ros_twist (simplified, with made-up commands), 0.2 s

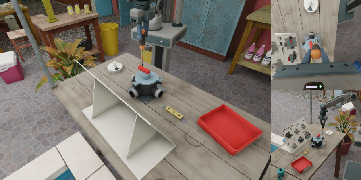R 561 221 284, 0 0 -100, -98 20 0, 30. Camera 1201 613 581, -63 -44 -65, -55 83 -3

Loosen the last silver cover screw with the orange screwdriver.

twist: {linear: {x: -0.005, y: 0.002, z: -0.055}, angular: {x: -0.01, y: 0.04, z: -1.04}}
gripper: {position: 0.020}
